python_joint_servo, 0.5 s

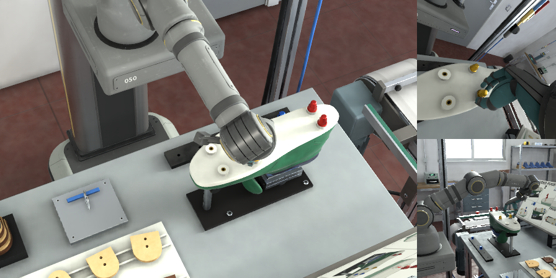R joints 9 54 17 46 17 103 -123, 528 60 196, 0 0 -100, -60 80 0, 22, tips 13 22 104, 20 57 105, 5 56 105. Torso joints 570. Base. Camera 1105 -370 1223, -51 29 -81, 44 90 5
arm.servo_j([0.156, 0.949, 0.288, 0.795, 0.305, 1.789, -2.148])
arm.gripper.move(0.022)
arm.move_thumb(0.013, 0.022, 0.104)
arm.move_index(0.020, 0.057, 0.105)
arm.move_middle(0.005, 0.056, 0.105)
torso.move(0.570)
base.move(0.000, 0.000, 0.000)

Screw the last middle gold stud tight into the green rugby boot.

arm.servo_j([0.154, 0.953, 0.288, 0.787, 0.303, 1.796, -2.147])
arm.gripper.move(0.013)
arm.move_thumb(0.013, 0.027, 0.104)
arm.move_index(0.020, 0.053, 0.105)
arm.move_middle(0.005, 0.052, 0.105)
